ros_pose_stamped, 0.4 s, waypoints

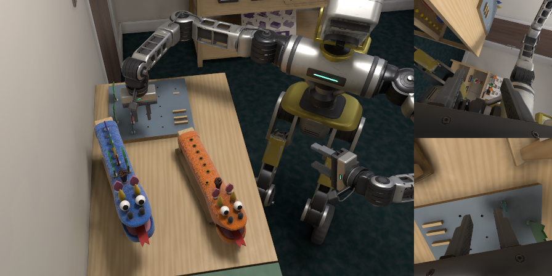R 357 -527 121, 0 0 -100, 61 -79 0, 33. L 329 57 202, -44 -84 -31, -15 -27 95, 56. Base. Camera 1109 83 1107, -59 -28 -76, -44 90 1
right_pose: {position: {x: 0.3572, y: -0.5273, z: 0.1210}, orientation: {x: -0.947, y: -0.322, z: 0.000, w: 0.002}}
right_gripper: {position: 0.0327}
left_pose: {position: {x: 0.3288, y: 0.0570, z: 0.2024}, orientation: {x: 0.784, y: -0.195, z: -0.139, w: 0.573}}
left_gripper: {position: 0.0560}
base: {forward: 0.0000, left: 0.0000, turn_left: 0.000}

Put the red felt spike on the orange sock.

right_pose: {position: {x: 0.3233, y: -0.6034, z: 0.0954}, orientation: {x: -0.951, y: -0.308, z: -0.001, w: -0.001}}
left_pose: {position: {x: 0.3286, y: 0.0570, z: 0.2024}, orientation: {x: 0.784, y: -0.196, z: -0.139, w: 0.573}}
